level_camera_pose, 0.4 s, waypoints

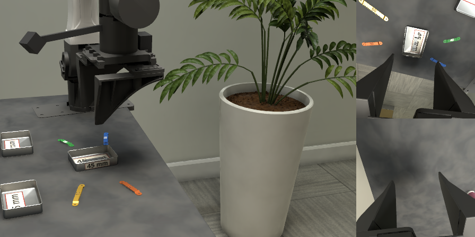R -571 251 410, 4 100 3, 84 -5 54, 75. L -122 278 724, 0 100 1, -44 -1 90, 71. Camera 369, 1 37 93, 100 -4 0
R357563353504600503584495554075 L469570431500600501456499590071

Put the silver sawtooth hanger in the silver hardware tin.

L469564432500600501456499590075
